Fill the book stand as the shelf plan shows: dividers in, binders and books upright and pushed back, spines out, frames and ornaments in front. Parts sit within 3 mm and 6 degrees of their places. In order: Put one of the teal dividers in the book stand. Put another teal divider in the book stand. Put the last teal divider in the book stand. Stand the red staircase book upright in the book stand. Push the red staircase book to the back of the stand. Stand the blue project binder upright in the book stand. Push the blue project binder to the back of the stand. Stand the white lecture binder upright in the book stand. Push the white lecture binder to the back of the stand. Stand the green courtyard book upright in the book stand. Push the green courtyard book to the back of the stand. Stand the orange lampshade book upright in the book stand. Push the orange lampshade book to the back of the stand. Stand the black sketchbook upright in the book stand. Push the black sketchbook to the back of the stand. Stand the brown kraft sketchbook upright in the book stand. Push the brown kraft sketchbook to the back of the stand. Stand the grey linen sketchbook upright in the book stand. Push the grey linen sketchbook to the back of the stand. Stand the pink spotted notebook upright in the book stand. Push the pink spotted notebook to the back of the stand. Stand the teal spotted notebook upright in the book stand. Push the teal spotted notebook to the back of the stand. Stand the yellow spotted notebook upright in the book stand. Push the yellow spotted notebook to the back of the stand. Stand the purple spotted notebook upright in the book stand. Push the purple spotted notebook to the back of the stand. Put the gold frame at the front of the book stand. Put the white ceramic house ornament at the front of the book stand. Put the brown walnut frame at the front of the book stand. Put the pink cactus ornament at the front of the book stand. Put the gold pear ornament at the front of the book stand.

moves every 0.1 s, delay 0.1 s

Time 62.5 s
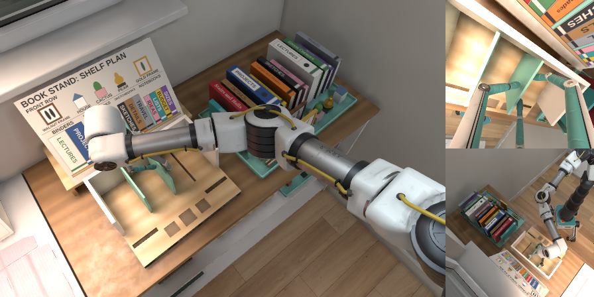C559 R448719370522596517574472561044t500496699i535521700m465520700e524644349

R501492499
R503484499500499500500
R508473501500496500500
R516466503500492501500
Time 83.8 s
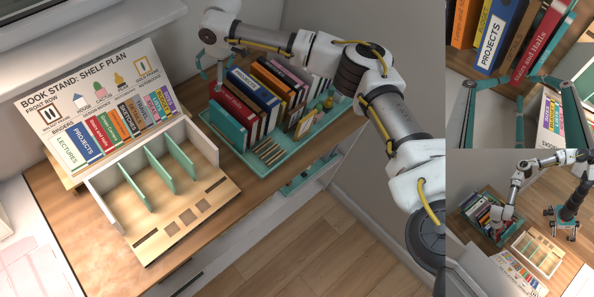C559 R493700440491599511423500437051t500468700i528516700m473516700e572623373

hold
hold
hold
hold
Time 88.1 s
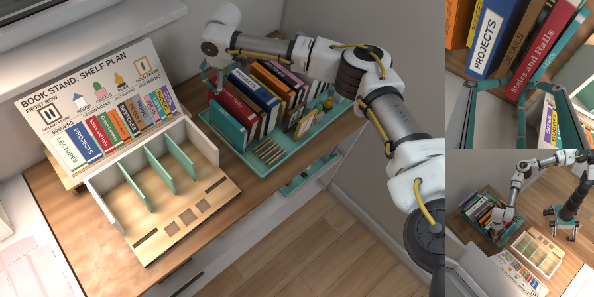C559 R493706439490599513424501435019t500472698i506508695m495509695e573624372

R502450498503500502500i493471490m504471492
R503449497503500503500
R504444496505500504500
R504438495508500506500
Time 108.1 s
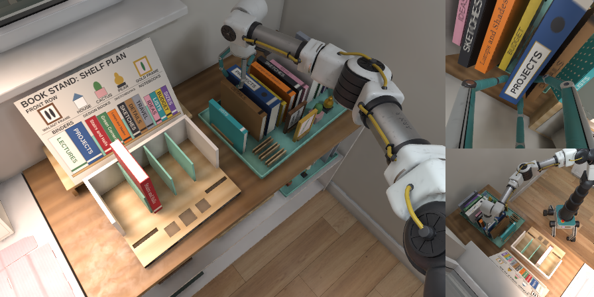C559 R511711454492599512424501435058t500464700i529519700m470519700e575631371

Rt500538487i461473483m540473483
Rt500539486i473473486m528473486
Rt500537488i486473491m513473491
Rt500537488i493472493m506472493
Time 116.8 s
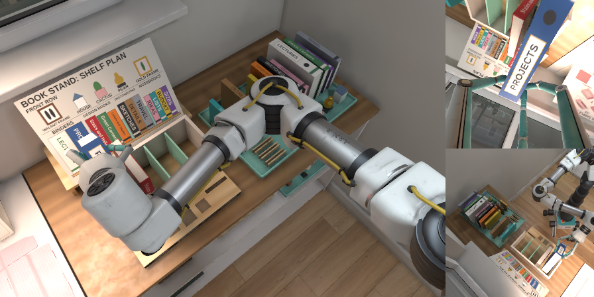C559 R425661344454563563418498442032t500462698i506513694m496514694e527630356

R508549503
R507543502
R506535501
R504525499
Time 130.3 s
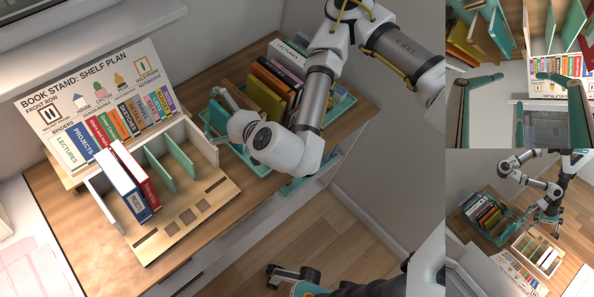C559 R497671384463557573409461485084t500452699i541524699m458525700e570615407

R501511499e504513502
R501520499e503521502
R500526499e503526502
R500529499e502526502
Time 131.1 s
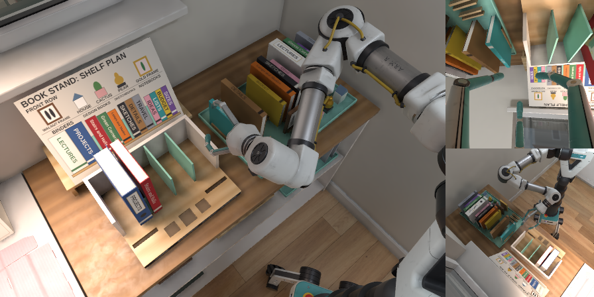C559 R497684384463557573409461485084t500452699i541524699m458525700e570628407

hold
hold
hold
R500500500t500501500
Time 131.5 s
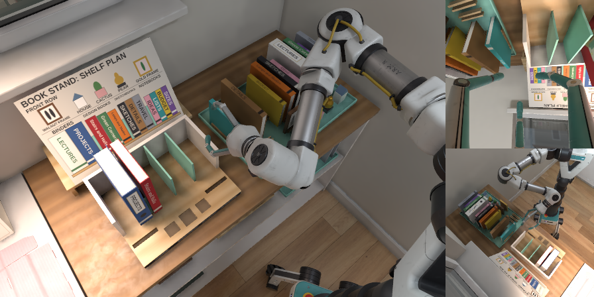C559 R497684384463557573409461485084t500452699i541524699m458525700e570629408

R501500506499499499500t500505500i496497500m504497500
R502500515498497498500
R504501530495495497500t500504500i496498500m504497500
R506504544493493496500t500504499i495497499m505497499
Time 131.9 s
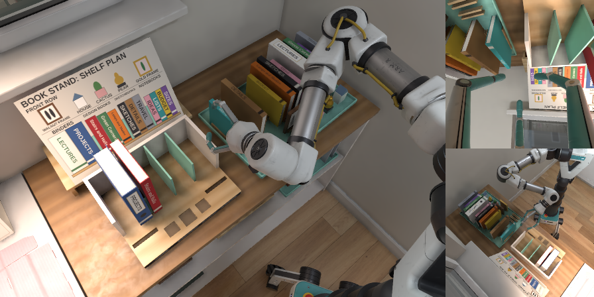C559 R497685387463559571409462484075t500457699i538522699m461522700e573628409

R508507557491491494500t500511499i486492498m514492498
R511509564490489493500t500499500i500500501m500501500
R514509567489488492500t500496501i505503501m496503501
R517509567489487492500
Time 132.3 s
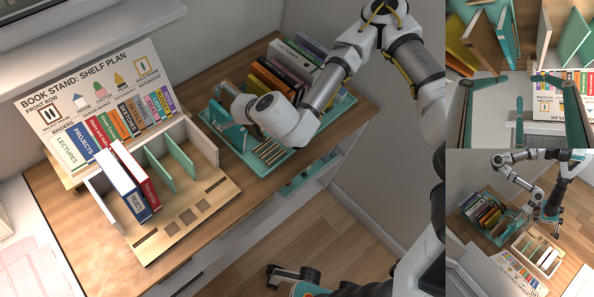C559 R499689407461569561408467478063t500461699i532518699m468519699e596626416

R521508567490487491500
R525507565490487491500
R531506562491487490500
R536504560491487490500
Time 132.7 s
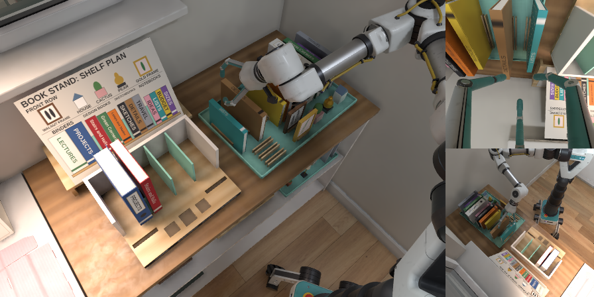C559 R507693429462581545409474468071t500458699i537521699m464521700e621624417

R541502557492487490500
R544501554493487489500
R546499552493487489500
R546497552494488488500
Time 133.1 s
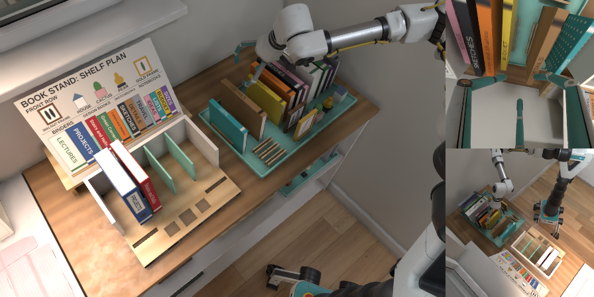C559 R523695451467590530412483455071t500458699i537521699m464521700e637623413

R545496553494488487500
R543496554494488487500
R540496555494489487500
R537498554495489487500
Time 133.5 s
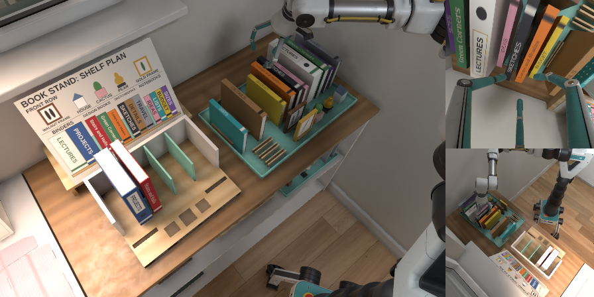C559 R537695467476595520417491445071t500458699i537521699m464521700e638623413

R532501547496491488500
R525504539497493490500
R517507527498495493500
R511508517499497496500
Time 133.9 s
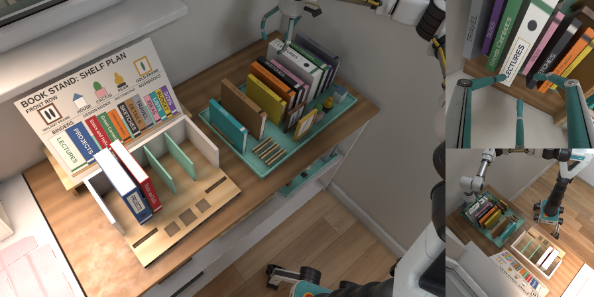C559 R548696483487598512422498437071t500458699i537521699m464521700e630622415

R507508508500498497500
R504506504
R502503501
hold
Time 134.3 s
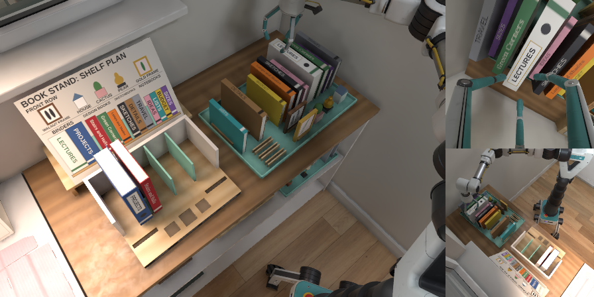C559 R550700487490599511424500435071t500458699i537521699m464521700e626622416

hold
hold
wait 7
R502502499
R502507499
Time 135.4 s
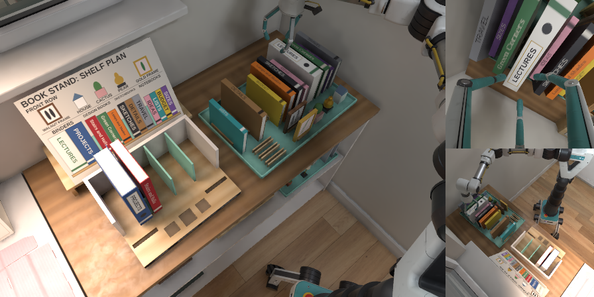C559 R550700487490599511424500435071t500458699i537521699m464521700e626622416

R502512499
R501516499
R501518499
R501518498
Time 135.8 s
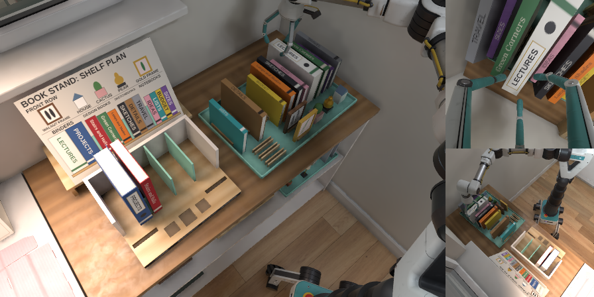C559 R551705488491599511424500435071t500458699i537521699m464521700e626623416

R500516498501501500500
R501513498
R500508498
R501503498500500500500t500499500
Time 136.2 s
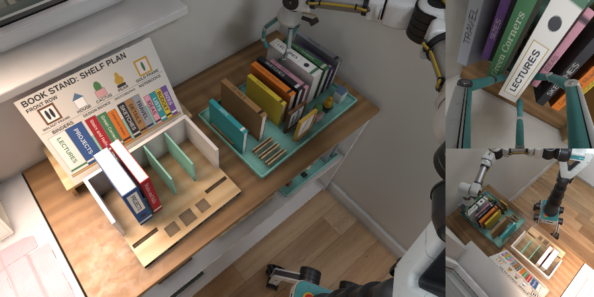C559 R551711488491599512424501436071t500459699i537521699m464521700e625624416

hold
hold
Rt500502500i498499500m502498500
Rt500508500i493496500m507495500
Rt500512500i490494500m510494500
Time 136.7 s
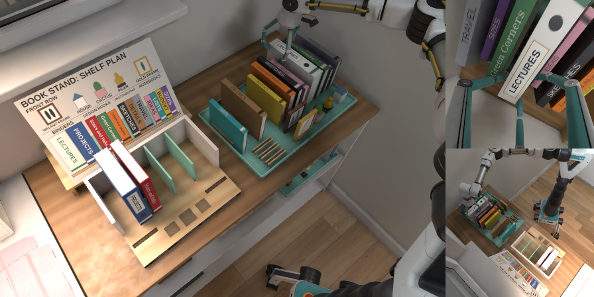C559 R551711488491599512424501435065t500461700i534519699m467519700e625624416

Rt500499500i490494500m510495500
Rt500507498i493496498m508495498
Rt500523494i480487493m521486492
Rt500538488i468479486m533478485
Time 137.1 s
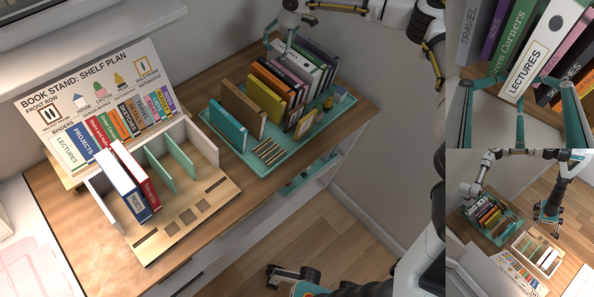C559 R551711488491599512424501435051t500462699i525516699m476516699e625624416

Rt500540487i469476486m531475485
Rt500540487i481475490m518474490
Rt500536489i490473492m510472492
Ri492473493m508471492
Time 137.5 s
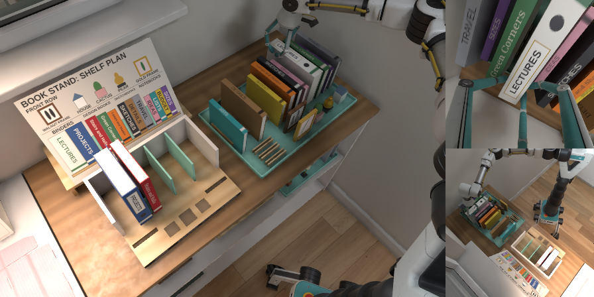C559 R551712488491599512424501435035t500464698i510515695m491515695e625624416

Ri493472493m507471492
hold
Ri495472493m505471493
Ri497472493m504471493
Rt500539488i498472493m502470493
Ri499472494m501470493
R502497499i500472494m500470494
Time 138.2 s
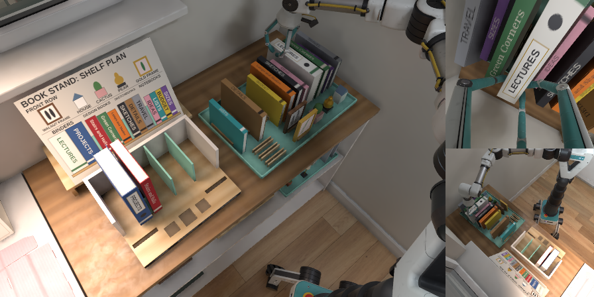C559 R550712487491599512424500435035t500461698i511512695m490512695e625624416

Ri501472494m499471494
hold
hold
R501490498
R501481498501500500500
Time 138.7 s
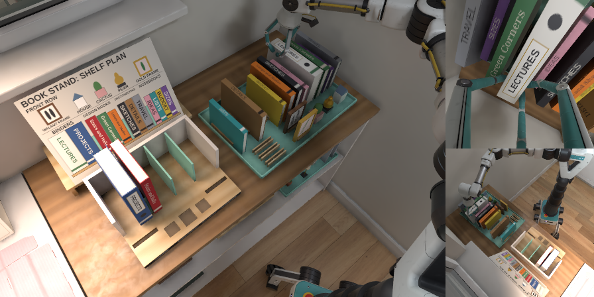C559 R551711488491599511424500436035t500461698i511512695m490512695e625624416

R501469498
R501460498502500501500
R500453498503499501500
R501452497503499501500
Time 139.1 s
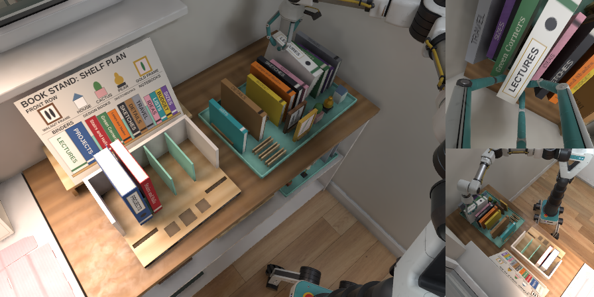C559 R551701488489599513423500436035t500460698i512512696m490512695e628623415

R502445496504499502500
R502439496506500504500t500541488i497472493
R503434495509500506500m498472496
R504430494511500508500
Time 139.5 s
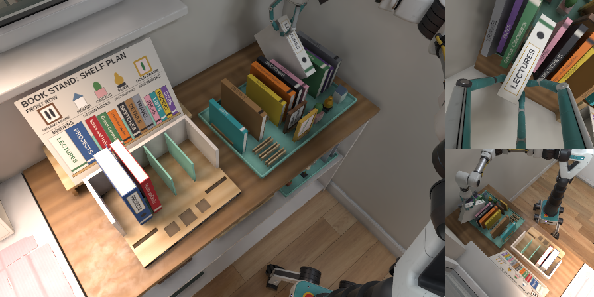C559 R551685488485597518424500435036t500460698i514511697m490512695e632622415

R504427494512499509500
R502427493513499510500
R498430489512500509500
R492435482509500507500i494472491
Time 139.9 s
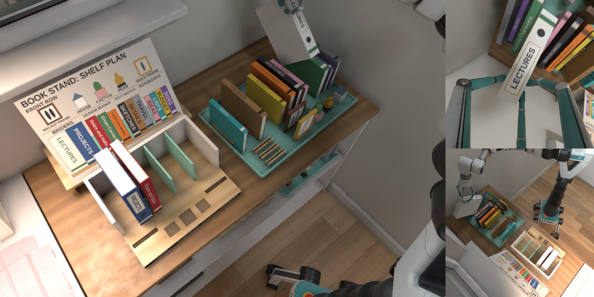C559 R551661487474591531424501435036t500460698i515511697m490512696e641620412

R480448469506499505500
R469464457504498503500
R460478449503498502500
R457484445502498502500
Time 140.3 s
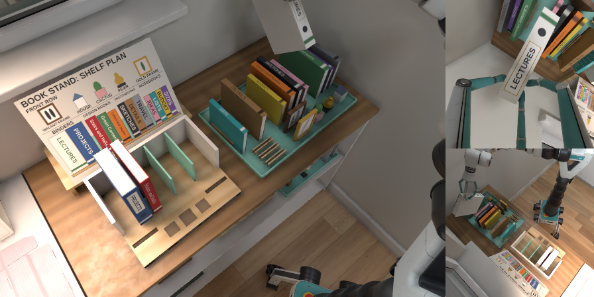C559 R543645478468587538424501434036t500460698i514511696m490511696e642620412

R457488444502498501500
R457489444502498501500
R456490445502498502500
R456490445
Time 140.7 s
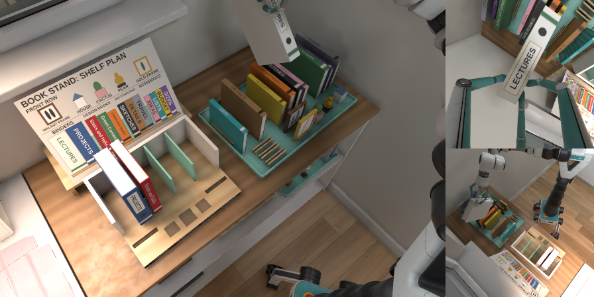C559 R527642459466585539426501433036t500460698i514511696m490511696e635619414

R456490445501498502500
R456489445t500542487i495473492m497473494
R456489445502498501500
R456488445502498501500e461483501
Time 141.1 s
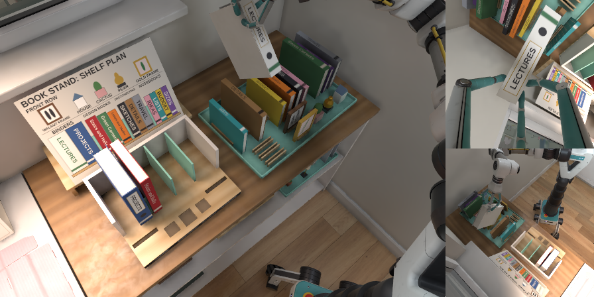C559 R512640441463584539427500432036t500460698i514511696m490511696e623618416

R456488445502498501500e461479500
R457485446
R457485446501498501500t500541489i475482486m524482486
R456485446501498501500
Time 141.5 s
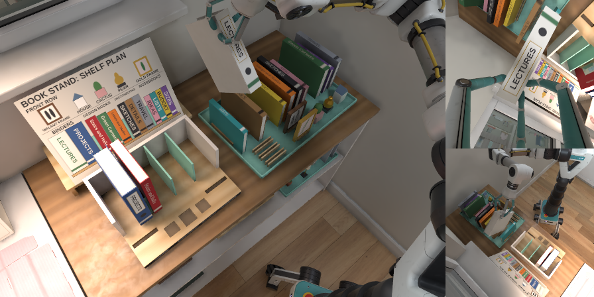C559 R496637423462583540428501430036t500460698i514511696m490511696e607612416

R456485446501498501500i476481487m522480487
R457484446501498501500i485478491m513475490e447487487
R457484446501498501500i486477491m511474490e449484484
R456483446502498501500e449485481
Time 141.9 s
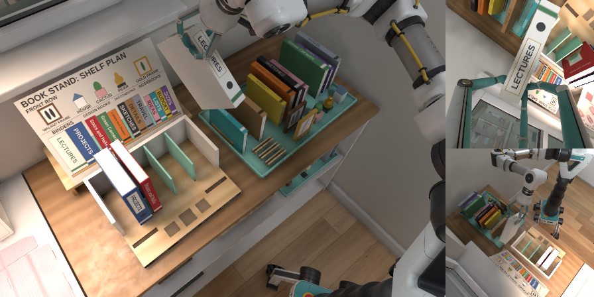C559 R478632403460583540430500429032t500462698i507513693m497514693e583606411

R456483446e448485477
R456483446502499502500i487477491m510474491e449486474
R457483446501499502500e451486471
R457483446501498502500i488477492m509473491e452487468
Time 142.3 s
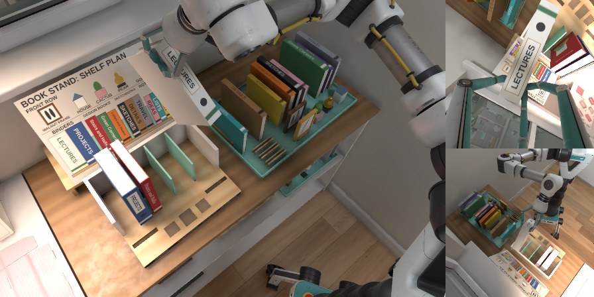C559 R464628387459582540431501428032t500462698i507513693m497514693e568601405

R457483446e454487465
R457484446502499502500i489476492m508473491e454487461
R458485446502499502500i490476492m507472491e456488458
R458485445502499502500e458489455
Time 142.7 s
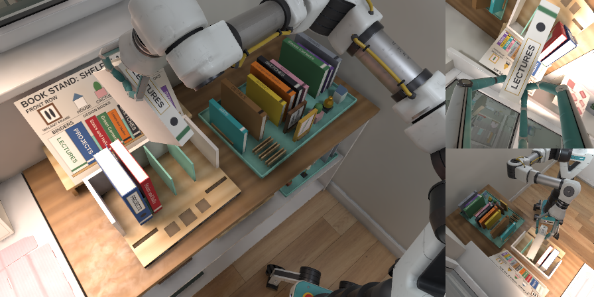C559 R448624369457581540432500427032t500462698i507513694m497514693e551596392

R458486445502499502500t500539488i491476493m506472492e460489451
R458487445502499502500e462490448
R459489444503499503500e465493446
R459491443503500503500i493476493m505471492e467494441
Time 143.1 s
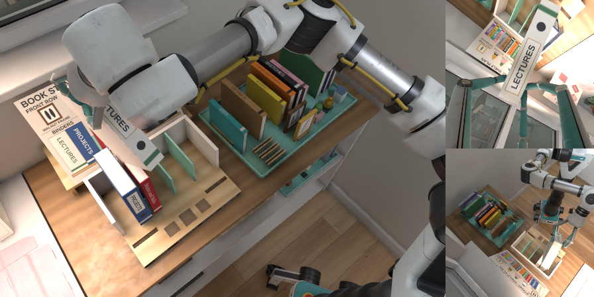C559 R433620351456580541433500426032t500462698i507513694m496514694e537592375

R461497442504501504500e469499439
R465505442505502505500e472505440
R476522447507504507500t500540488i494476494m504471492e477514452
R489539456508505509500e482521469
